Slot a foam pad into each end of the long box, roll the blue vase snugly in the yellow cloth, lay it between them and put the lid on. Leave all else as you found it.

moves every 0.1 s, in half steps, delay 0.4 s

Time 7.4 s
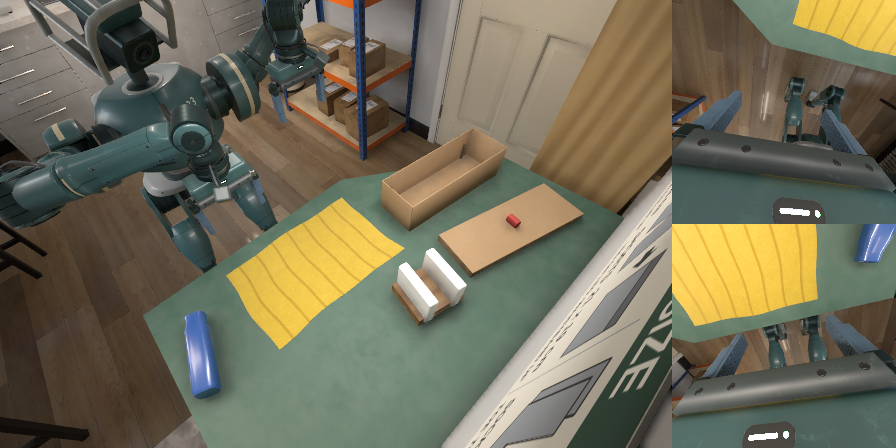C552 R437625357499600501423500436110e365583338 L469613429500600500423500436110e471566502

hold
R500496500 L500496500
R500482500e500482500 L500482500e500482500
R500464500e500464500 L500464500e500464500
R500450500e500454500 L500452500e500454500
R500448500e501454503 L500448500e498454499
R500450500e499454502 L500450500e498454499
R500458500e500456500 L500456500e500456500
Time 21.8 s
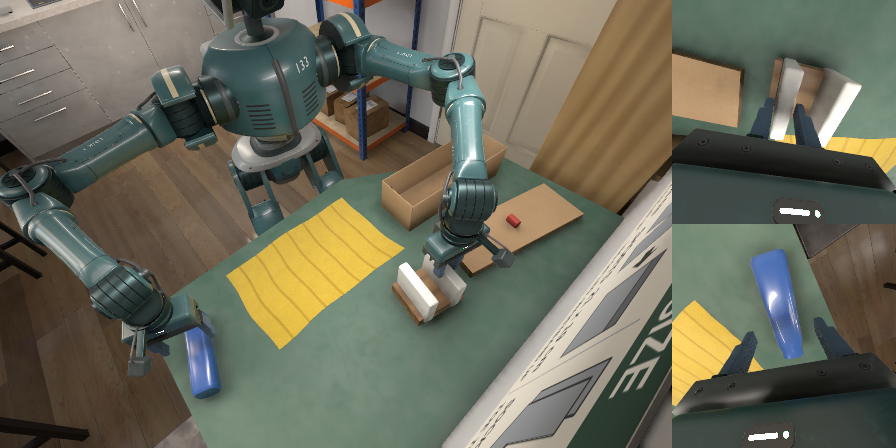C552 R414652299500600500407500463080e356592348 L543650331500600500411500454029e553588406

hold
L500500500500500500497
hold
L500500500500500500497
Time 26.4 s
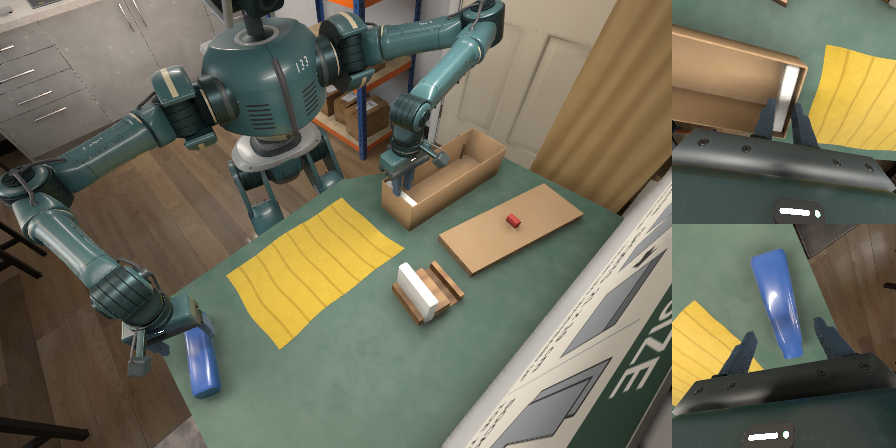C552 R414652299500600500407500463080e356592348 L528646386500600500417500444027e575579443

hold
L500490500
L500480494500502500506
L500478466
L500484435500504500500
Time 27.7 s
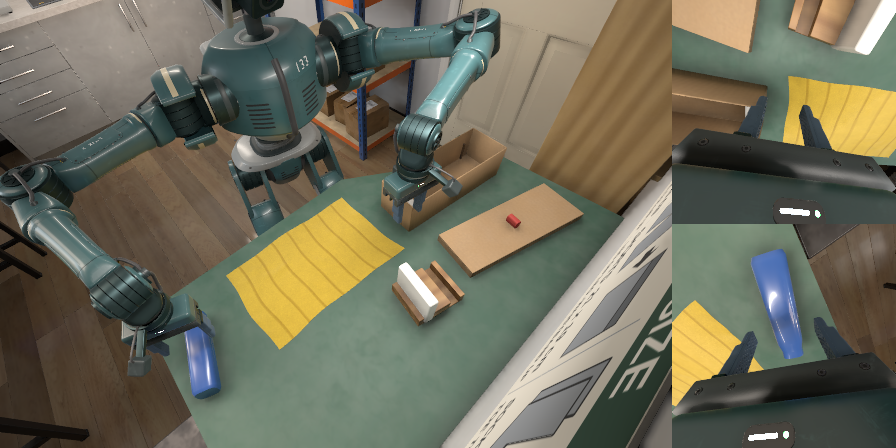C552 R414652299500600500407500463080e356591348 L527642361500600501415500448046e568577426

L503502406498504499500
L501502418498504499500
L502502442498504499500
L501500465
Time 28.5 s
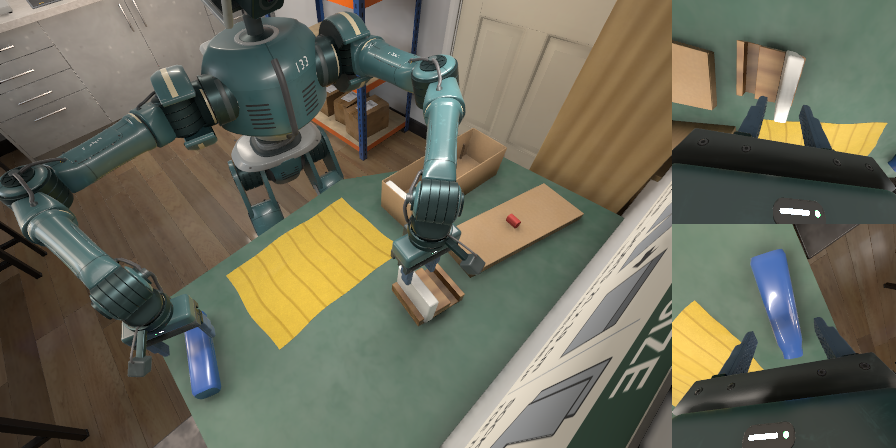C552 R414652299500600500407500463080e356591348 L527642324500600501411500454046e542585399

R501508496 L503508499
R502518492500498500500 L504516499
R503536490 L504528499
R503548490 L502534501
R501554496 L500530500
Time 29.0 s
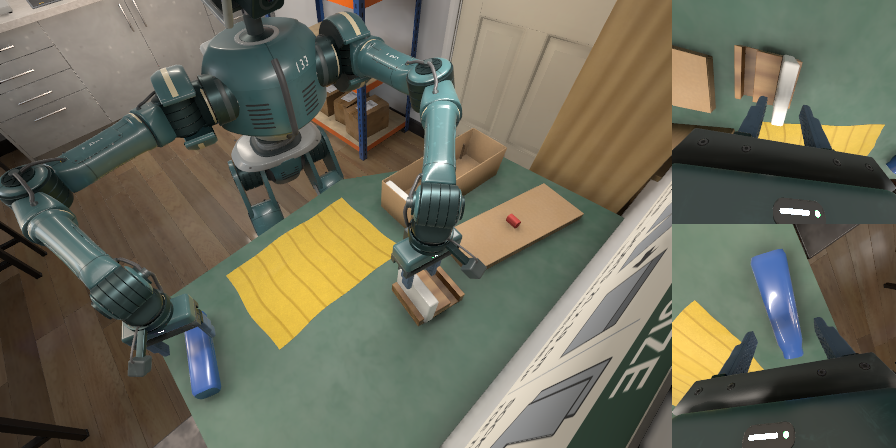C552 R414652299500600500407500463080e356591348 L527642323500600500411500454046e540585397

R501552498 L500520500500498500497
R500542500 L500510500
R500528500 L500504500500500500497
R500512500 L500500500500500500497
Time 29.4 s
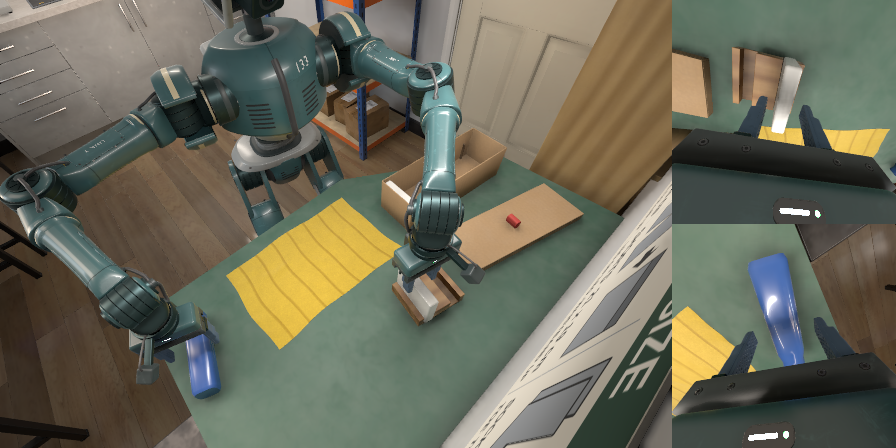C552 R415659297500600500407500462080e358593347 L528647323500600500411500454046e540588397

L500500500500500500497
R500500500 L500500500500500500497
R500500500500498500497 L500500500500500500497
L500500500500500500497
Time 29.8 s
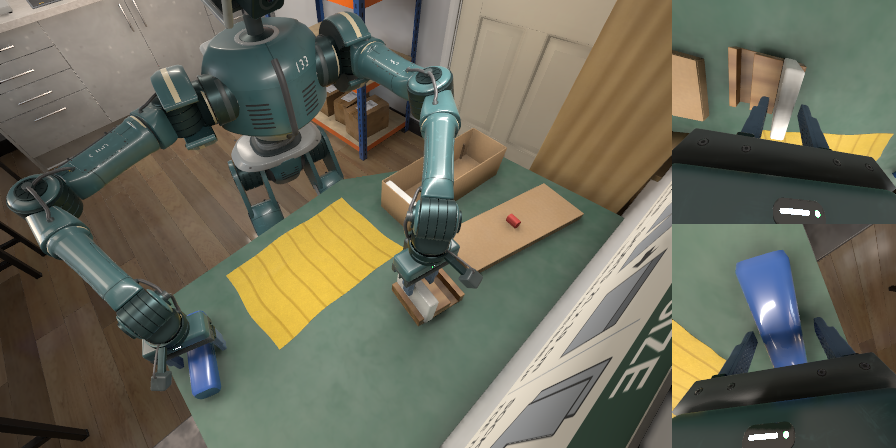C552 R415668297500600500407500462080e359596346 L528650323500600500412500453042e540589397

R500500500502500501497 L500500500500500500497
L500500500500500500497
R500500500500500500497 L500500500500500500497
L500500500500500500497
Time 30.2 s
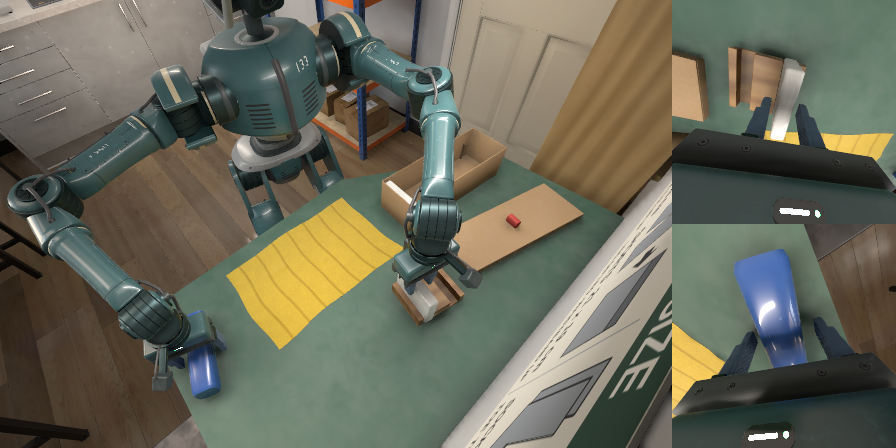C552 R415669297500600500408500462077e359596346 L528650323500600500412500453036e540589397

R500500500500500500497 L500500500500500500497
L500500500500500500497
R500500500500500500497 L500500500500500500497
L500500500500500500497
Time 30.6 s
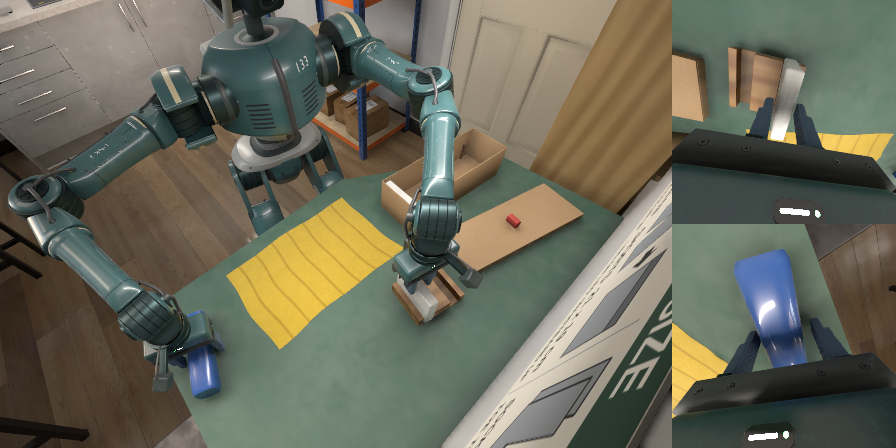C552 R415669297500600501408500462071e359596346 L528650323500600500412500453030e540589397

R500498500500500500497 L500500500500500500497
L500500500500500500497
R500500500500500500497
L500500500500500500497
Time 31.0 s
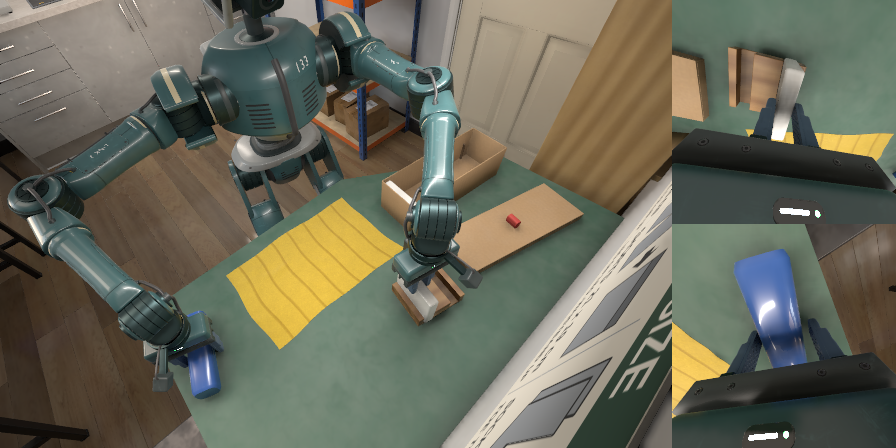C552 R415669297500600501408500462065e359596346 L528650323500600500412500453024e540589397

R500500500500500500497
R500500500 L500500500500500500497
R500500500500500500497
L500500500500500500497
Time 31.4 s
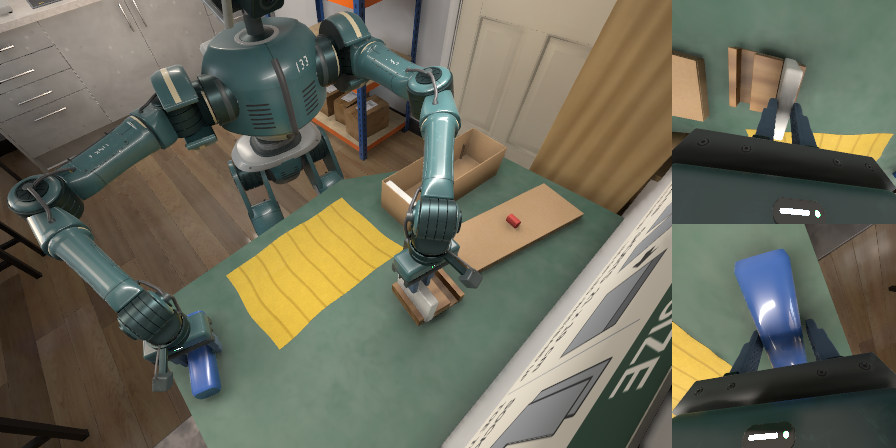C552 R415668297500600500408500462059e359596346 L528650323500600500412500453020e540589397

R500500500500500500497
hold
R500500500500500500497
L500500500500500500497
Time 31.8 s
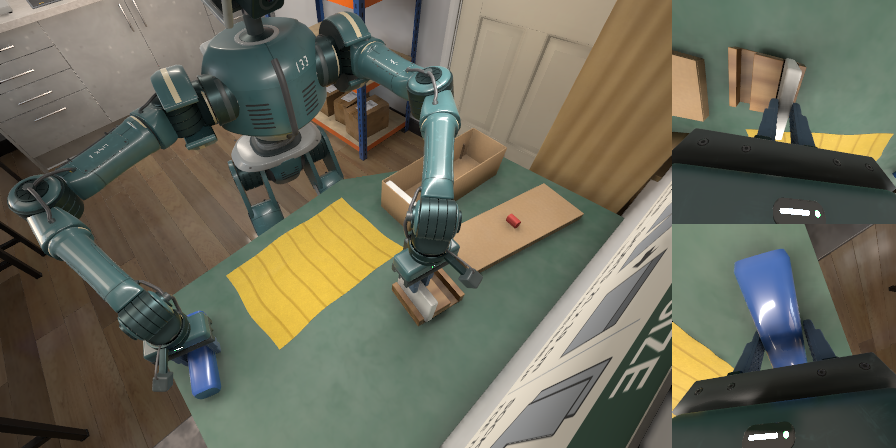C552 R415668297500600500408500462053e359596346 L528650323500600500412500453017e540589397

R500500500500500500497
hold
hold
hold
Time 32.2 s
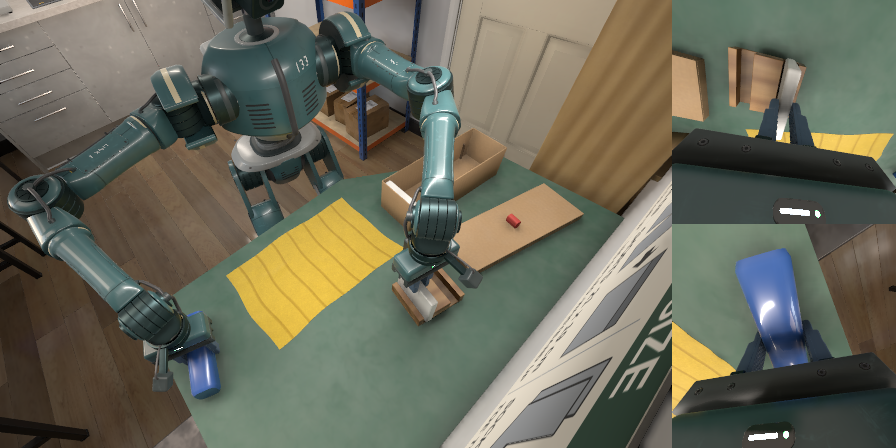C552 R415668297500600500408500462048e359596346 L528650323500600500412500453016e540589397

R500488500 L500486500
R503478503e499486502 L500470500e500492500
R522472522498498499500 L503442505e502464507
R544474546500494500500 L510424516
R561482564500490500500 L525418541
R570492571500488500500 L537434569500498500500
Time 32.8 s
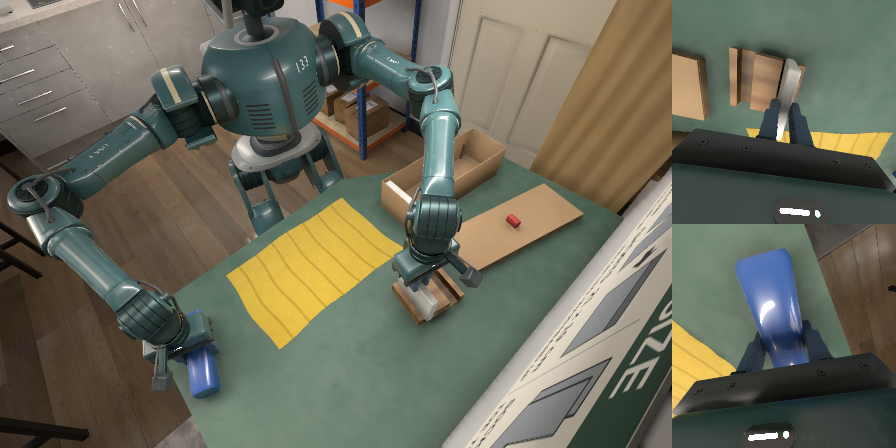C552 R415667297500600500408500462048e359596346 L528648323500600500412500453015e540589397

R574498576500488500500 L548448585
R572500576500490500500 L550460592500498500500
R572500576502490501500 L552470594502498501500
R571498573502488501500e547492477 L554476595502496501500
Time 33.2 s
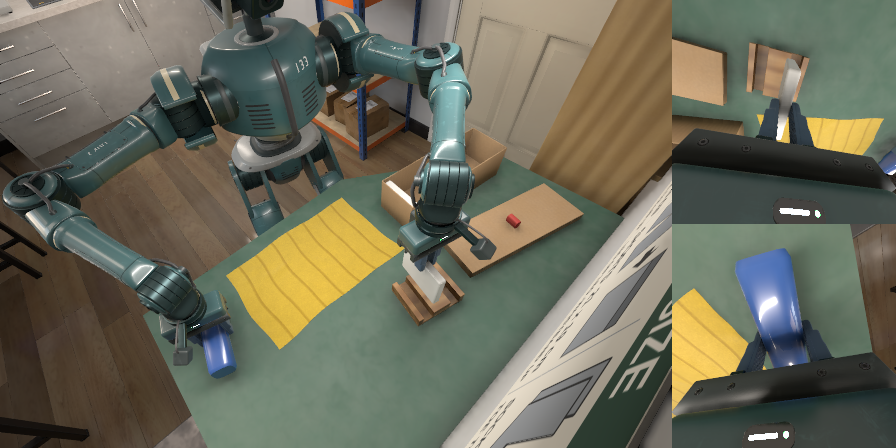C552 R425663307500600500410500457048e360593345 L531633329500600500412500453015e544580401

R571498573501488498500e555488478 L556482595
R572498576501488498500e562492478 L556484600500496500500
R572500576500490500500 L554492599
R571498573500490500500 L554496599502498501500e538504598
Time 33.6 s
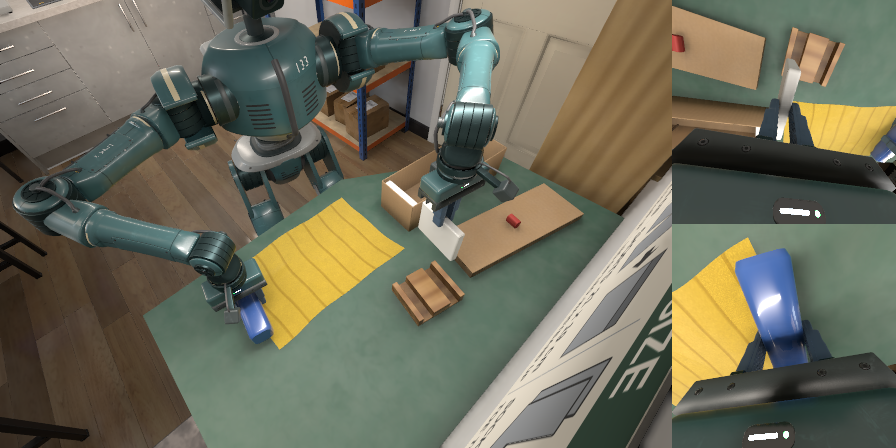C552 R440663323499600500413499450048e367593341 L542625348500600500413500452015e561574418

R565500567500490500500 L555500597502498501500e530510598
R557500558501490498500 L555500597502496501500e523516598
R542500545501492498500 L556500600
R526496525500496500500 L555500597500498500500
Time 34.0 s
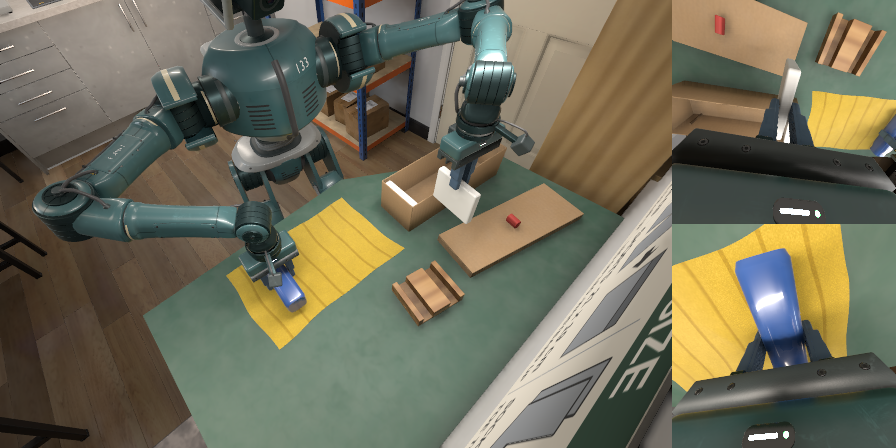C552 R456663339499600500418499443048e380592336 L554623369500600499414500450015e572574439

R511498512 L553500597500496500500
L553500597
L553500597503498499500
L553500597503498499500
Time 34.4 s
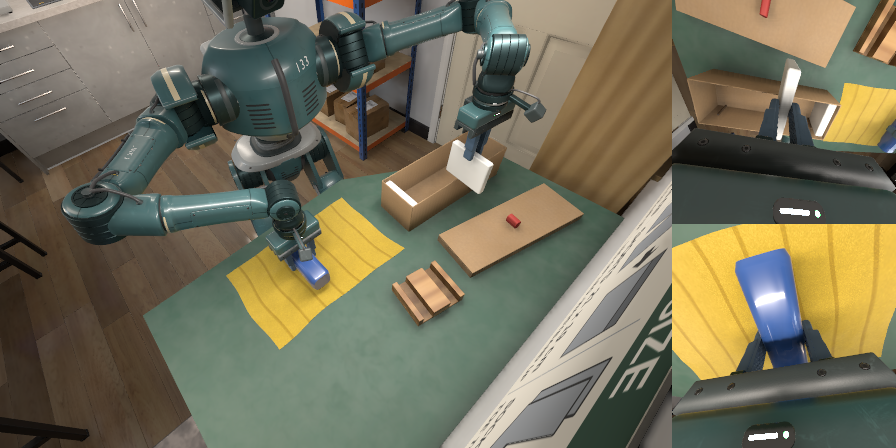C552 R467663350500600500421500438048e394592334 L566623389500600500415500448015e578577461

L550500592502496501500
L545500582
L535500562
L520500536
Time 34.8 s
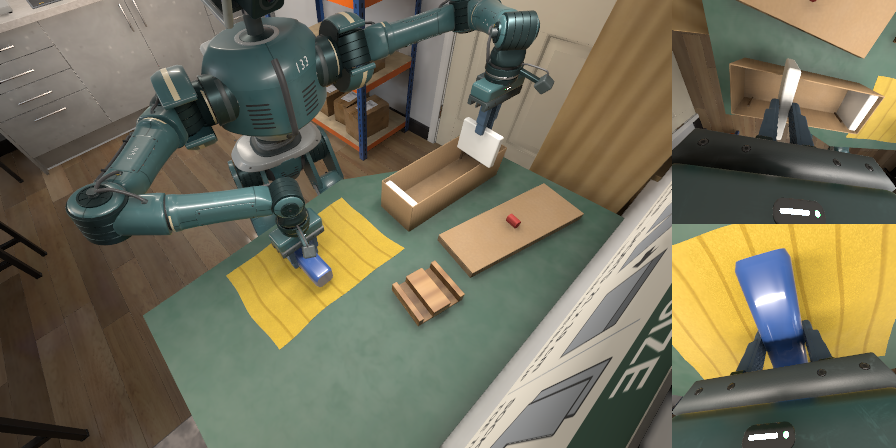C552 R468663351500600500422499438048e396592333 L578623410500600500416500446015e578585481

L510500516
L503500505
hold
hold
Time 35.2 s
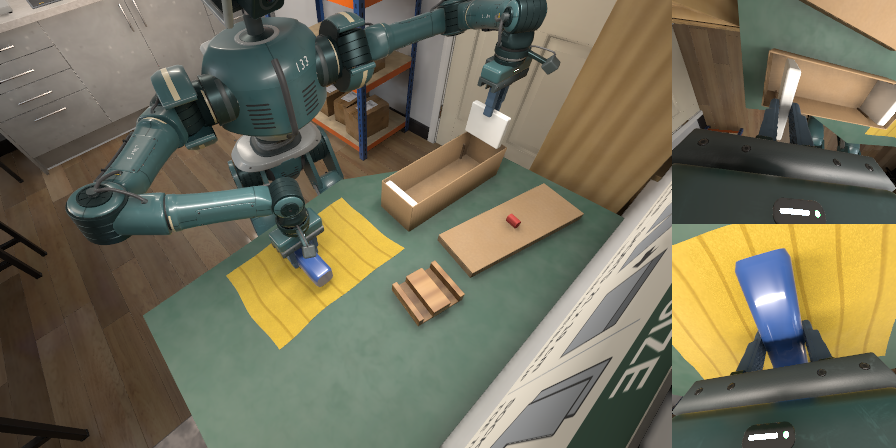C552 R468663351500600500422500438048e396592333 L586623425500600500416500445015e574592494

R502510494 L506510500501498498500
R503520490 L512522502
R504524495 L517536507
R503520499 L518546510
R500512500501500498500 L512554508
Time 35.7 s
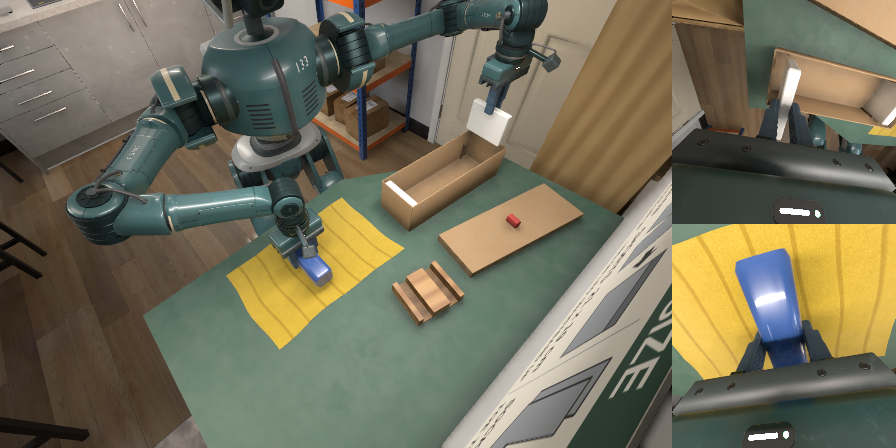C552 R468663351500600500422500438048e396592333 L587623426500600500417500445015e574593496

R501506498501500498524 L505556504501500498500
L501556503
L501556503
L502546501
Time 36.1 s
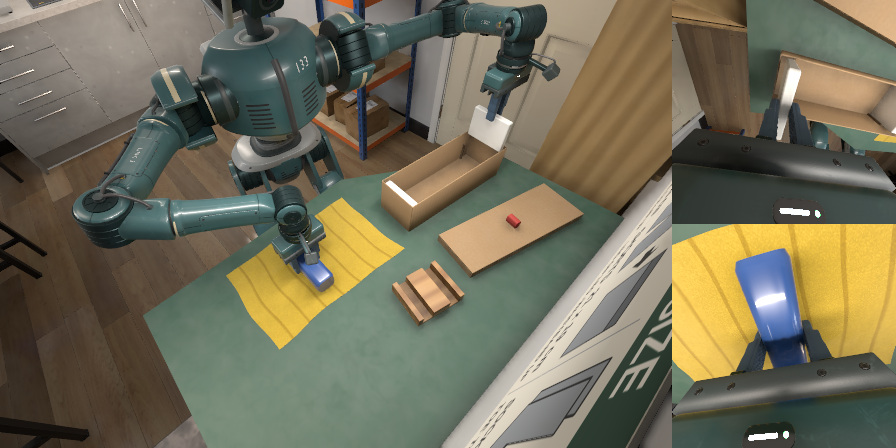C552 R468668350499600500422499438048e397594333 L590629427500600500417500444015e573595498

L500532500
L500514500500500500500
L500504500500500500525
L500500500
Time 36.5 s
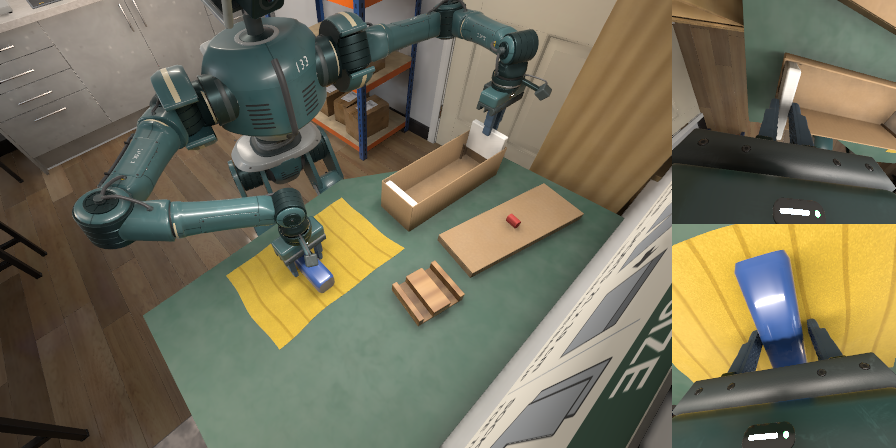C552 R468668349500600500422500438067e396595333 L591641428501600500417501444015e572596500

hold
hold
hold
hold
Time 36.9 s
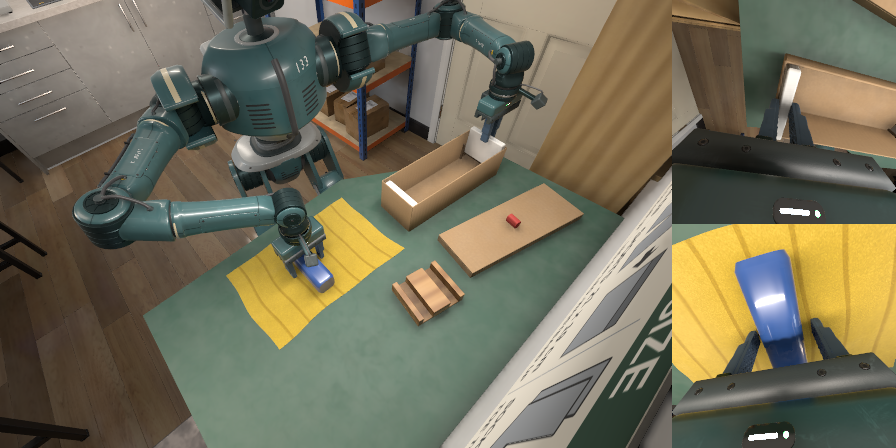C552 R468668349500600500422500438072e396595333 L591646428501600500417501444018e572597500

hold
hold
R499486502 L500490500
R499470502 L499478497500500500540
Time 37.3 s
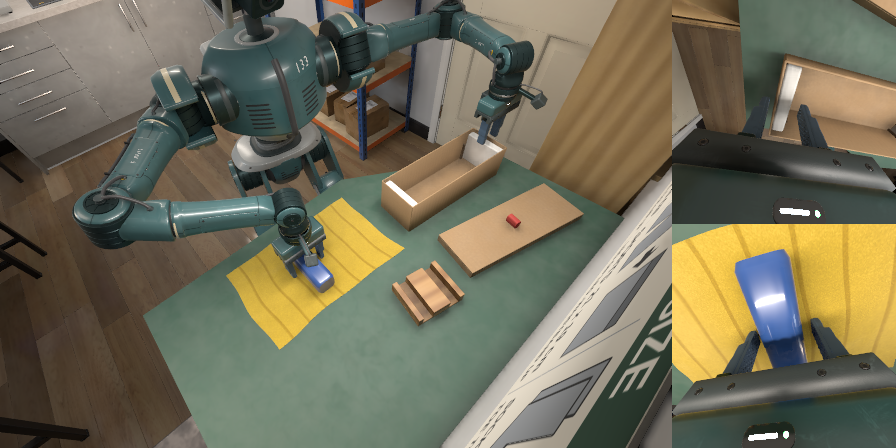C552 R468668349500600500422500438072e396595333 L591646428501600500417501444040e572597500

R503444505 L485464489
R508428513499500502500 L469458478
R535444534 L447468462
R566474555500500500460 L430482450499500502500
R582502564500500500460 L422490443
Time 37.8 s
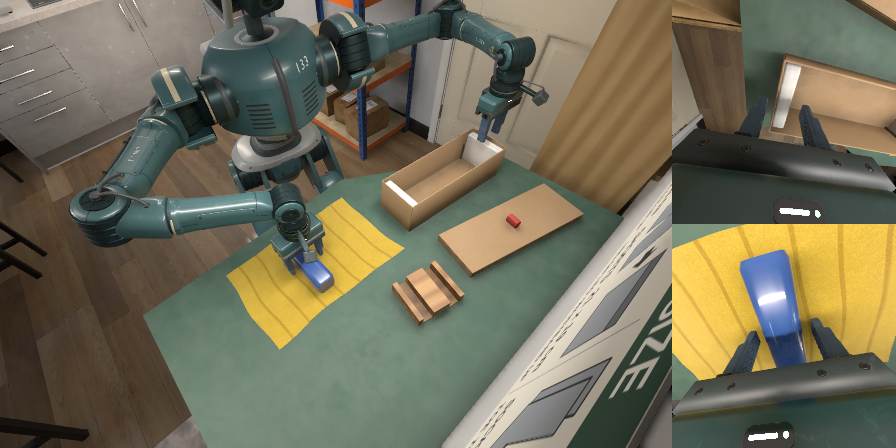C552 R468664350500600500422500438072e396593333 L590643427501600500417501444050e572597500

R584518567500500500461e605506513 L420490443e517470447
R584528567e607510522 L420490443e516462442
R580532564 L423490446
R577530560 L428492450
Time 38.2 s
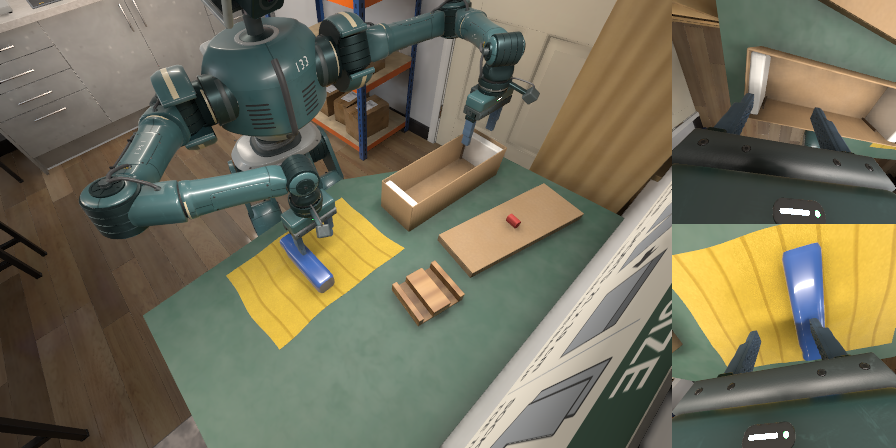C552 R478655358500600500422500438065e404588333 L578637419501600500417501444080e574594495

R569526554 L436494456499502502500
R550520539 L453496468
R532514525 L473498481499500502500
R515506511 L487498489
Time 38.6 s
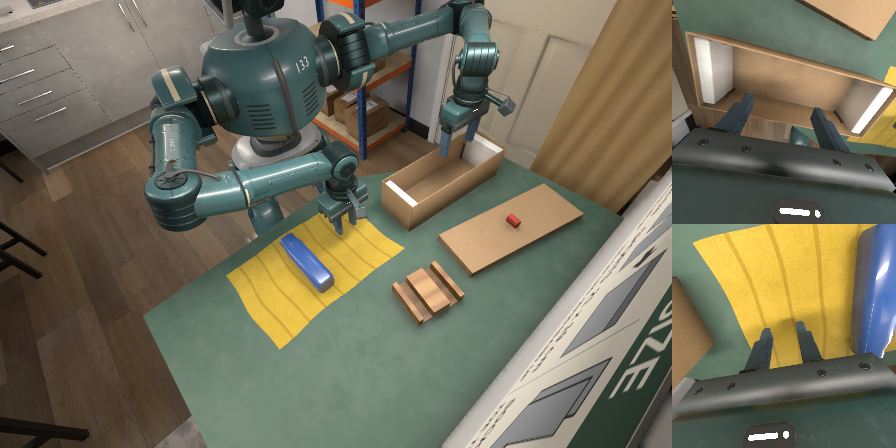C552 R495660372499600500422499438030e427591337 L561635408501600501417501444080e578587483

hold
hold
hold
R499510502
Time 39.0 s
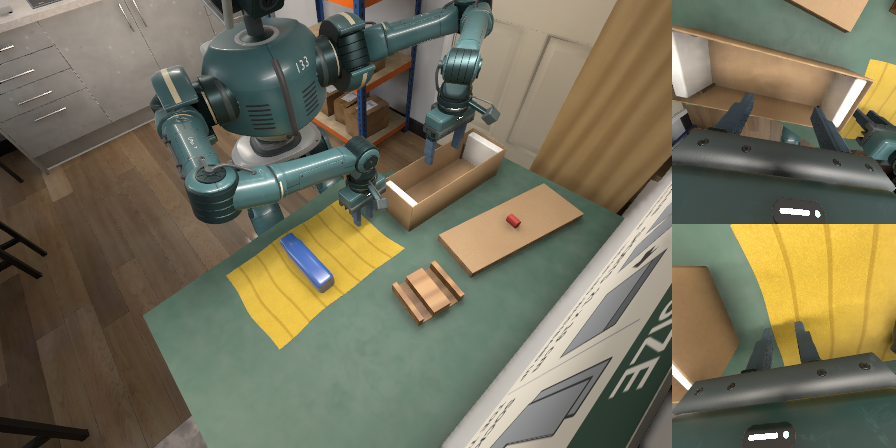C552 R505664380499600500422499438030e440594343 L553634402500600501417501444080e579583473

R501520503
R502528501
R503528499
R500526500
R500520500
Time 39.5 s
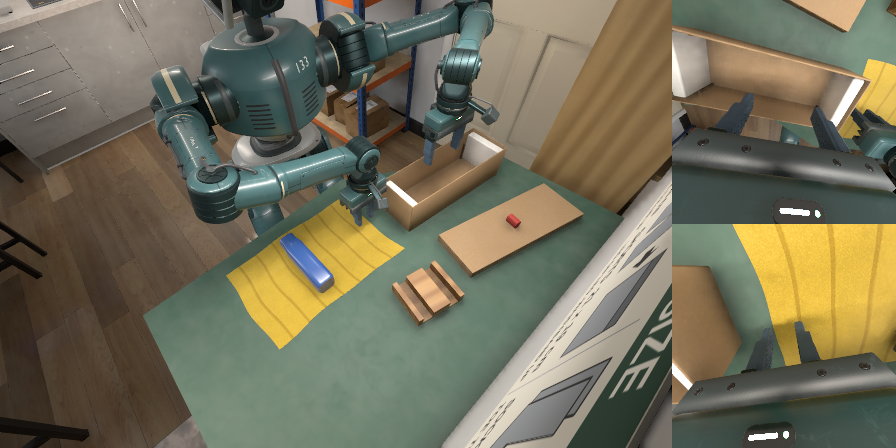C552 R505665380500600500422500438030e440595343 L553634402500600500417500444080e579583473

R500510500
R500510500
hold
hold
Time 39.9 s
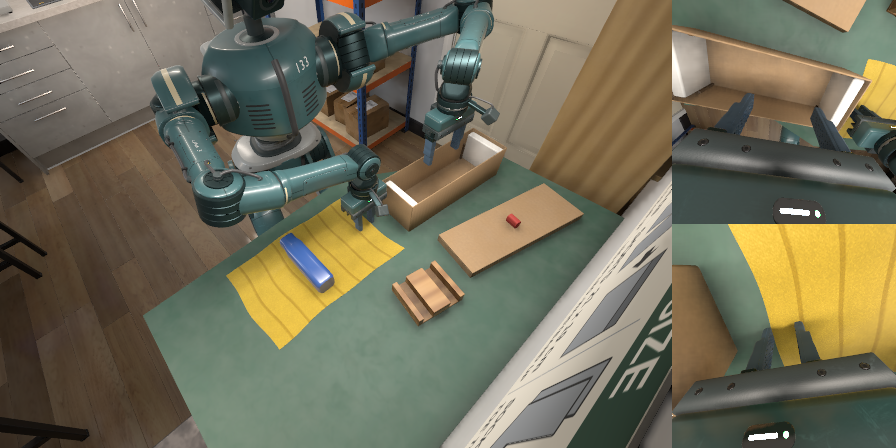C552 R505671380500600500422500438030e441598344 L553634402500600500417500444080e579583473

R500508500
R500506500500500500496
hold
R500506500500500500496
R500506500500500500496
hold
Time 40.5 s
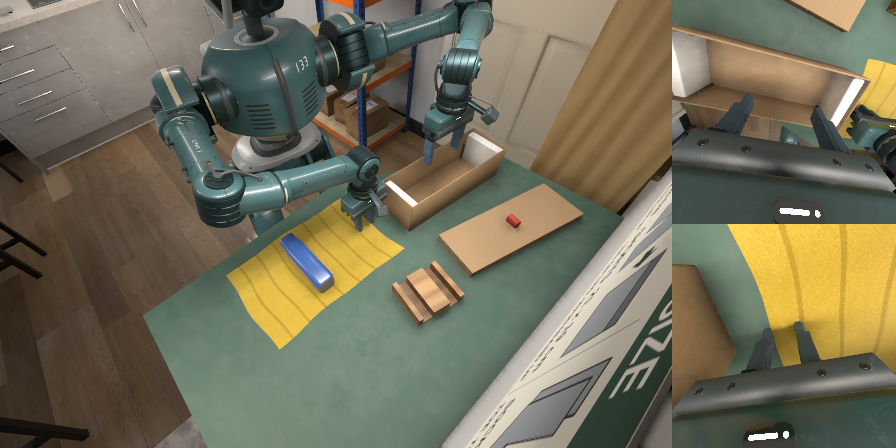C552 R505671380500600500422500438030e441598344 L553634402500600500417500444080e579583473

R500506500500500500496
hold
R500506500500500500496
hold
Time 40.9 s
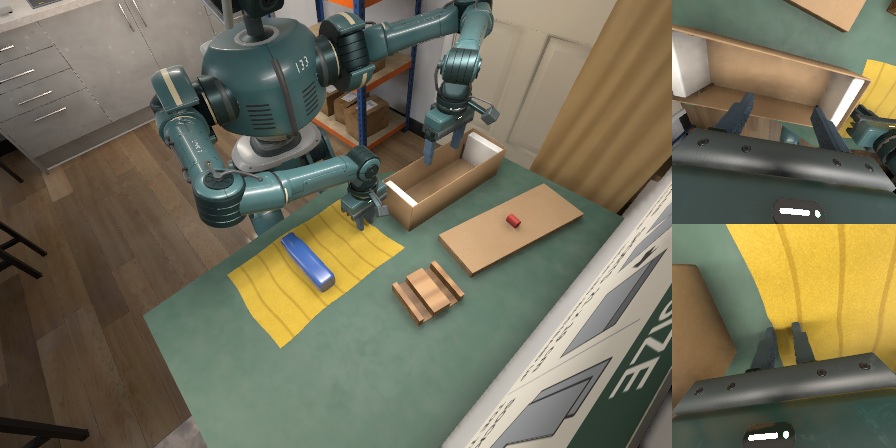C552 R505671380500600500422500438023e441598344 L553634402500600500417500444080e579583473

R500506500500500500496
hold
R500506500500500500497
hold
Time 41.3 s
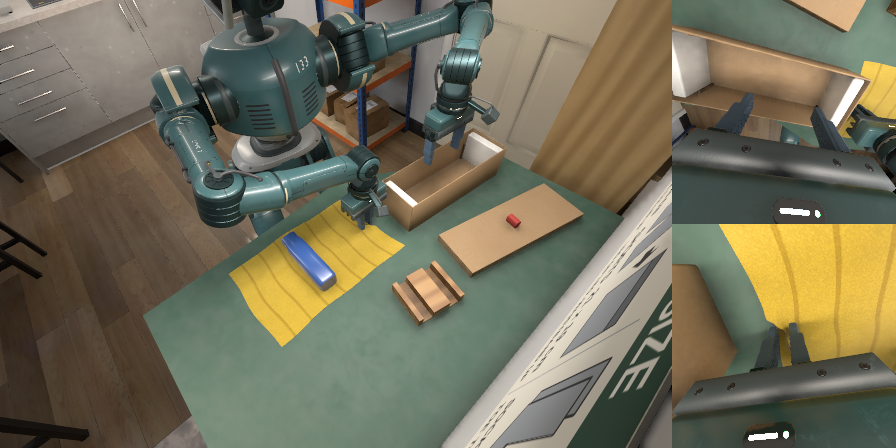C552 R506671380500600500422500438016e441598344 L553634402500600500417500444080e579583473

R498506499500500500497
hold
R500506500500500500497
hold
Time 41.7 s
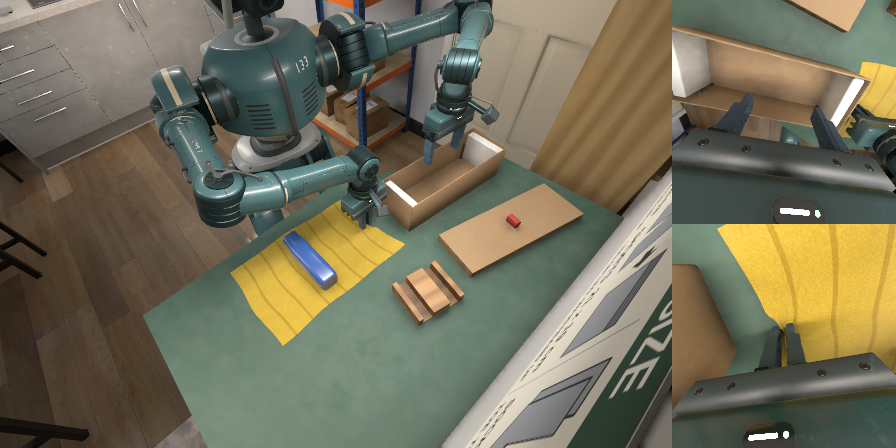C552 R506671380500600500422500438009e441598344 L553634402500600500417500444080e579583473

hold
R500504500500500500505
R498492499503500497500
R495480496509500490500
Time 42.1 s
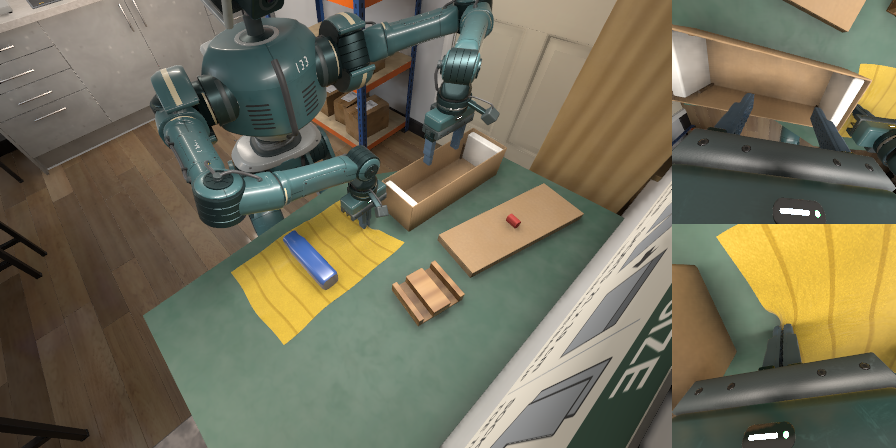C552 R505671380500600500422500438002e441598344 L553634402500600500417500444080e579583473

R481466486517500478500
R464460474525500468500
R453464464531500464500
R446470458531500462500
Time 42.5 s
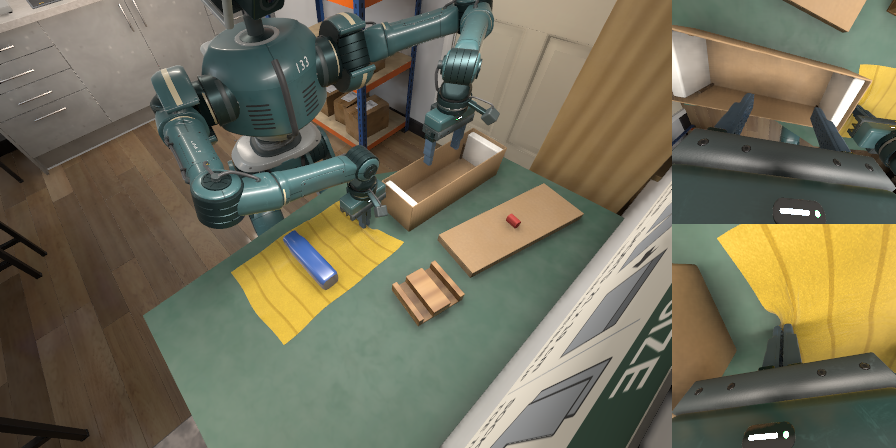C552 R505670380502600501422502438002e440598343 L553634402500600500417500444080e579583473

R436478450527500469500
R426482443520500477500
R420480436514500483500
R417476431510500488500
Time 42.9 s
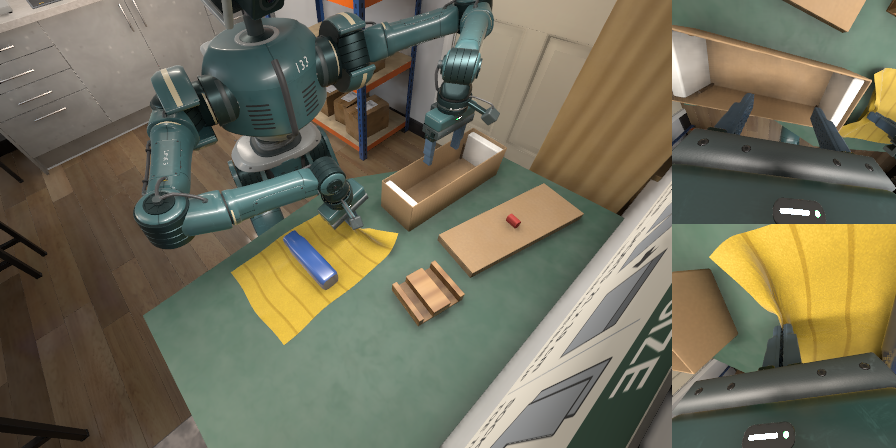C552 R497662374525595520426532441002e418599335 L553634402500600500417500444080e579583473

R417478431503500497500e406486525
R415486431499500504500e418482526
R413498430496500507500e433484527
R413510430493500510500
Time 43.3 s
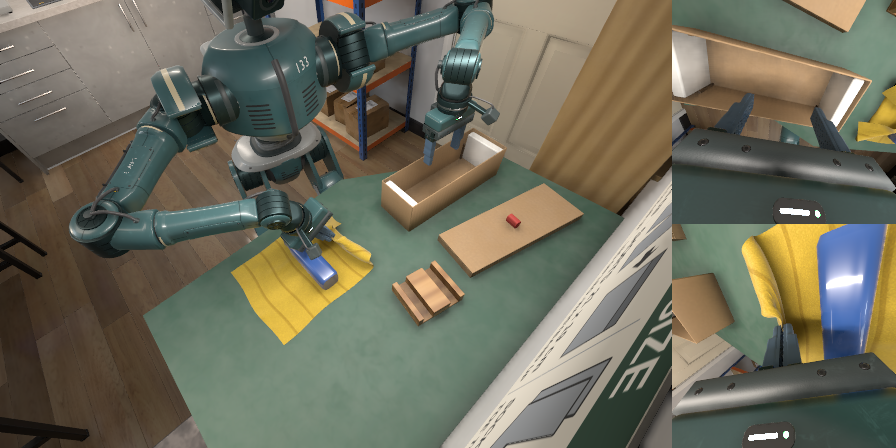C552 R481657361540586532433551447002e387604335 L553634402500600500417500444080e579583473

R416520433490500512500
R427526441490500512500
R442540452
R458546466
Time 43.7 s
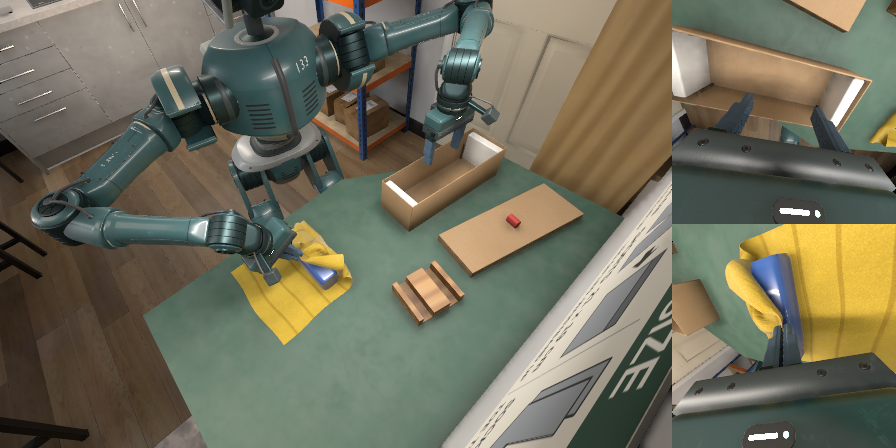C552 R463655346539587531432549446002e369601341 L553634402500600500417500444080e579583473

R471540478
R481530486
R492516493
R498506499499500502528
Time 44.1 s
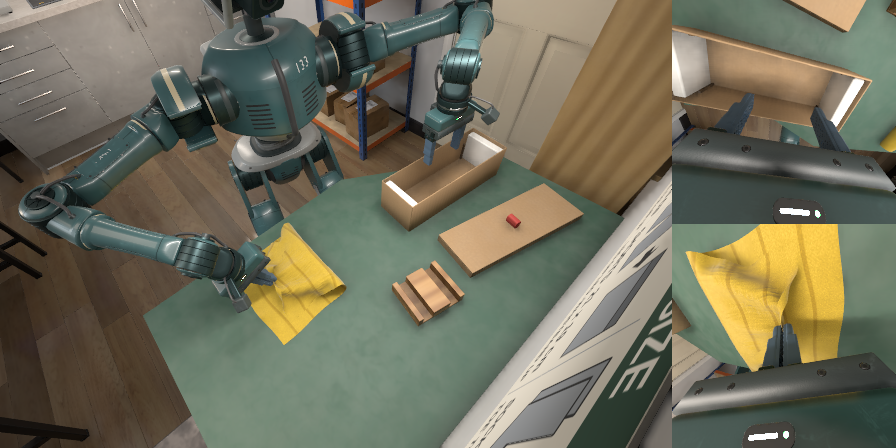C552 R449662335533590526429543444002e360601346 L553634402500600500417500444080e579583473

R500500500
R500500500500500500500
R500500500
hold
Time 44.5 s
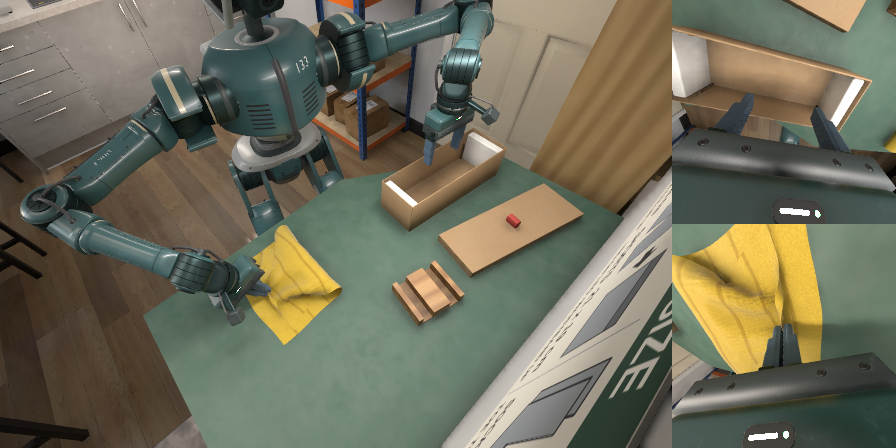C552 R445667332533591526429542444002e358603347 L553634402500600500417500444080e579583473

hold
hold
hold
hold
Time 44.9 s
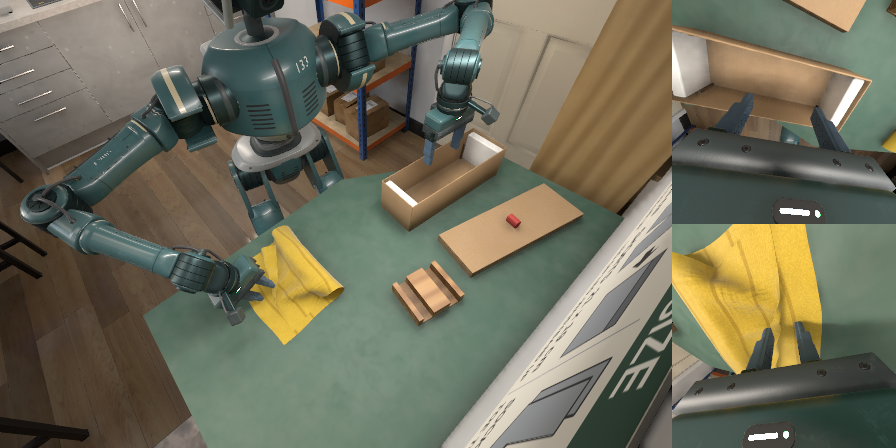C552 R445667333533591526429542444030e358603347 L553634402500600500417500444080e579583473

R497488497497500503500
R496476494494500506540
R497458497489500513540
R501446503486500519540
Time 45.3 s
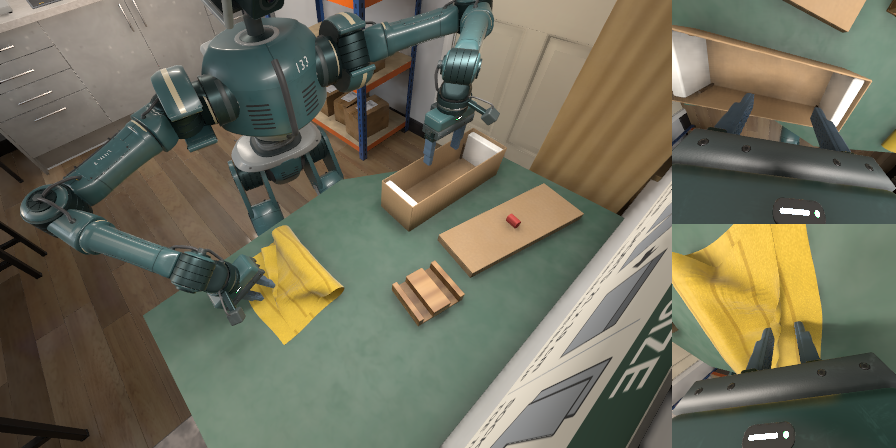C552 R445667333533591526429542444030e358603347 L553634402500600500417500444080e579583473

R520444515482500524536e535468476
R539454529479500525500
R559474546482500524500
R570492556485500520500
